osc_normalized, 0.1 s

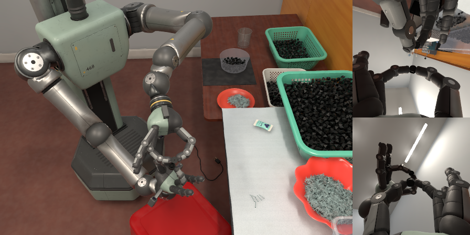R 724 -150 182, 31 -8 95, 94 15 -30, 14, tips 0 -18 145, 23 78 145, 0 14 147, -23 78 145. L 746 -161 238, 82 -50 -30, 49 87 -9, 10, tips 0 18 129, 23 -91 138, 0 -10 131, -23 -91 138. Camera 1073 -409 813, -54 44 -72, 68 73 -6

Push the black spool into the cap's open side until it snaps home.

[0.000, 0.000, 0.000, 0.000, 0.000, 0.000, 1.00, 0.000, 0.000, 0.000, 0.000, 0.000, 0.000, 0.000, 0.000, 0.000, 0.000, 0.000, 0.000, -0.014, 0.005, -0.031, 0.000, 0.000, 0.000, 1.00, 0.000, 0.000, 0.000, 0.000, 0.000, 0.000, 0.000, 0.000, 0.000, 0.000, 0.000, 0.000]
